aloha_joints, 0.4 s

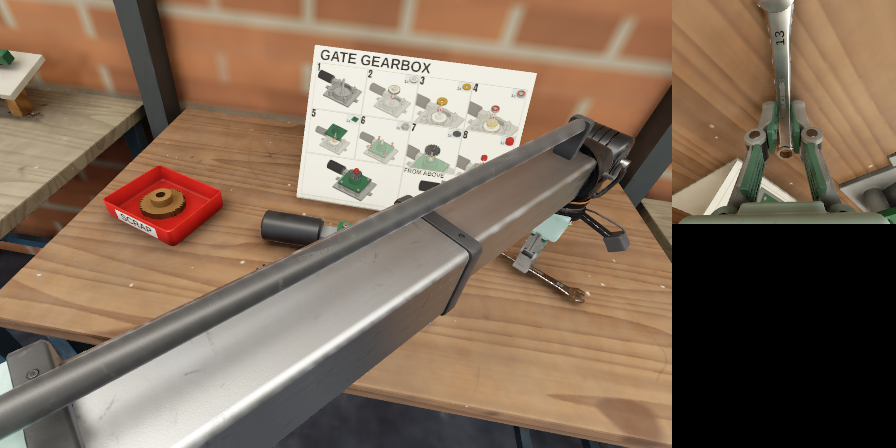R joints 10 86 240 240 0 -87 84, 974 -162 25, 0 1 -100, -100 8 0, 12. Torso joints 682. Base. Camera 384 -172 512, 59 44 -68, 64 -76 6
[0.175, 1.508, 0.240, 0.240, 0.006, -1.511, 1.475, 0.13, 0.682, 0.000, 0.000, 0.000]

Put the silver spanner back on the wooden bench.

[0.175, 1.498, 0.241, 0.241, 0.003, -1.500, 1.475, 0.00, 0.682, 0.000, 0.000, 0.000]
